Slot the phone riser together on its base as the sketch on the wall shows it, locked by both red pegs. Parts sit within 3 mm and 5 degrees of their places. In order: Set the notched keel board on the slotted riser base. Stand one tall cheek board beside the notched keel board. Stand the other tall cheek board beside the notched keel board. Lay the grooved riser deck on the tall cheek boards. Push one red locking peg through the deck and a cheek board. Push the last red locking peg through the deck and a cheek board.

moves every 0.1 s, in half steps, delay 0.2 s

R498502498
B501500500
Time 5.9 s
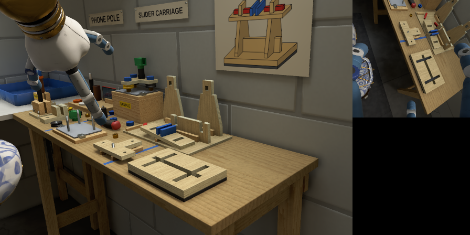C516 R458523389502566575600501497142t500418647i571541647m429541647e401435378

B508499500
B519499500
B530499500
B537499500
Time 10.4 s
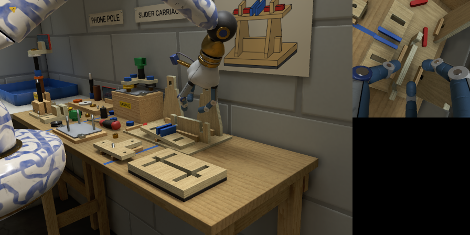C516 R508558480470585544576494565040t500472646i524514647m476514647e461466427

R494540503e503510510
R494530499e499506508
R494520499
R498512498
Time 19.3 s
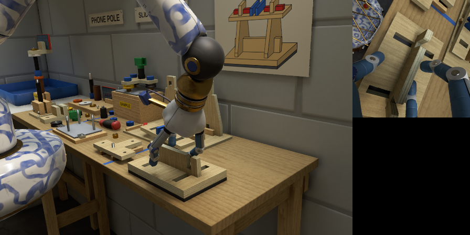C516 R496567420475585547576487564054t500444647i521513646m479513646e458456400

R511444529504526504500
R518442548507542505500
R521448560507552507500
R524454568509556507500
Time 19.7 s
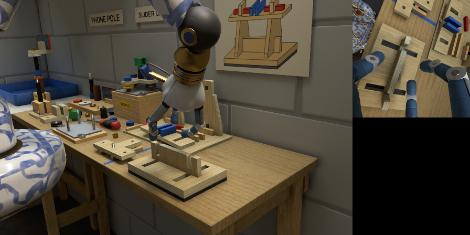C516 R498554425480583551585488552054t500444647i521513646m479513646e451450401

R526460571509556505500
R525464574509558505500
R525468576510558503500
R525470576512556501500
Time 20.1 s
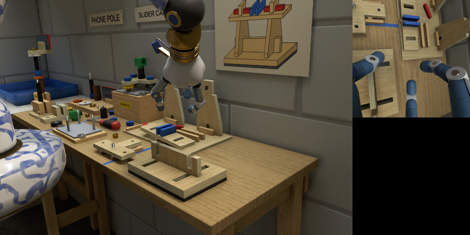C516 R503544440500580560599491512054t500444647i521513646m479513646e442444404

R527472577512556501500
R527474577510558501500
R527476579510558501500
R527476581512556499500
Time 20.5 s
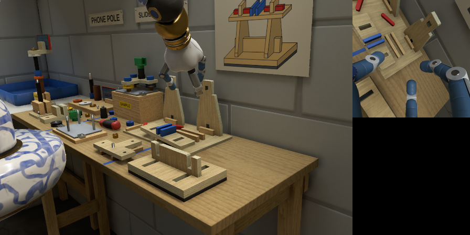C516 R509536457525575561595495468054t500444647i521513646m479513646e433439407

R527480579510552497500
R527486573507548495500
R526506555506532495500
R522526534504512498500
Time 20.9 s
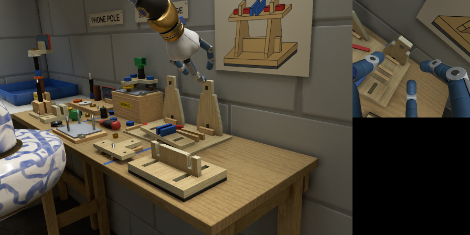C516 R516531474548571552574499433054t500444647i521513646m479513646e428438413

R516522514
hold
hold
R500504500
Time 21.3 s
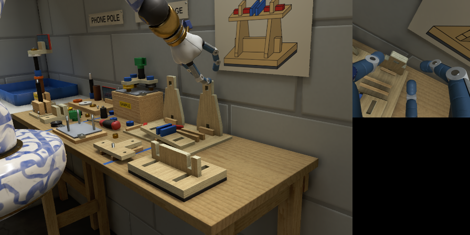C516 R520534481553569549567500426054t500444647i521513646m479513646e432441417

R500506500500502500500
hold
hold
hold
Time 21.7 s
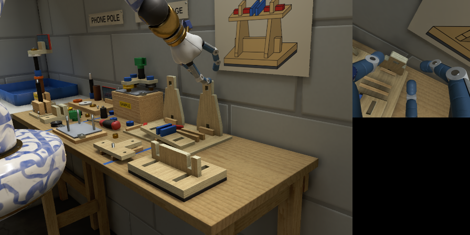C516 R520534481554569548567500425054t500444647i521513646m479513646e432441418

hold
hold
R498506500
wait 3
R503526510500498500500
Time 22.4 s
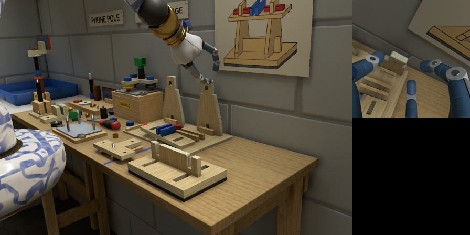C516 R520534481554569548567500425054t500444647i521513646m479513646e432441418

R510544519502498500500
R512542521
R510530513
R509520509
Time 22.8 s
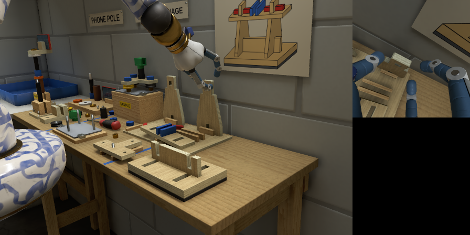C516 R521540483553569549567501426054t500444647i521513646m479513646e434443422

R509518509
R505512506
hold
hold
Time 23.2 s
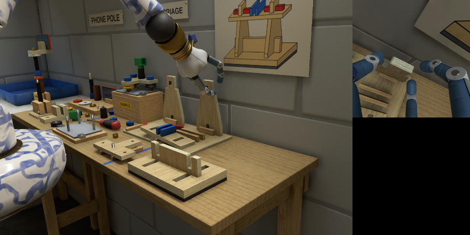C516 R523544486553569549567501426054t500444647i521513646m479513646e437446427

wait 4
R500502500
hold
hold
Rt500513500i496497501m504497501
Rt500512501i494496499m506496499
Rt500505503i494496499m507496499
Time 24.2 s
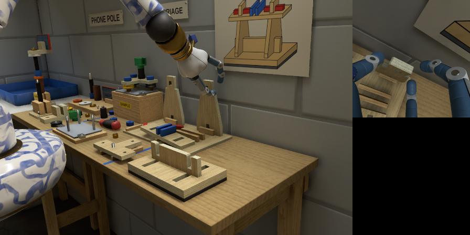C516 R523544486553569549567501426054t500444647i521513646m479513646e437446427

Rt500505503i493496498m508496498
Rt500505503i493496498m507496498
Rt500505502i493496498m507496497
Rt500506502i493496498m507496497
